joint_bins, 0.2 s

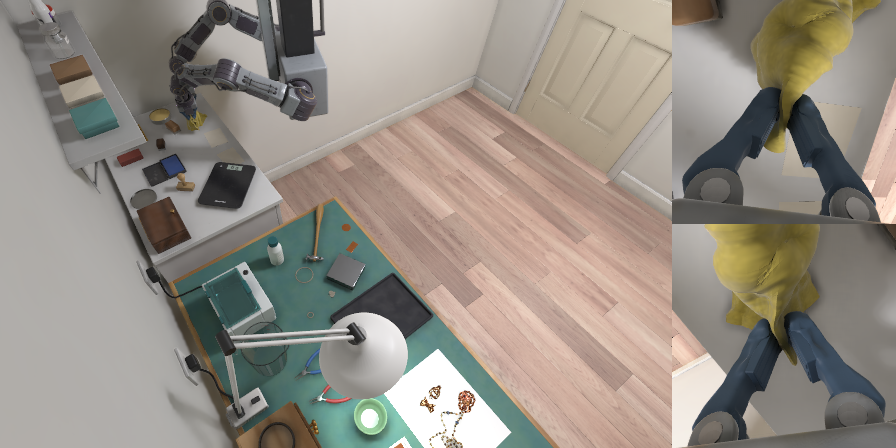R joints 129 4 8 85 -8 -45 -86, 468 -149 121, -1 25 -97, 100 6 0, 2. L joints 120 -13 42 64 28 -47 -73, 465 -52 148, 4 -24 -97, -99 -17 0, 2. Torso joints 486. Base. Camera 214 1382 1182, -15 -57 -81, -97 26 -1

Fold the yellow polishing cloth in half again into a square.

130 116 121 114 130 111 121 4 128 128 128 127 128 127 128 20 128 128 128 128
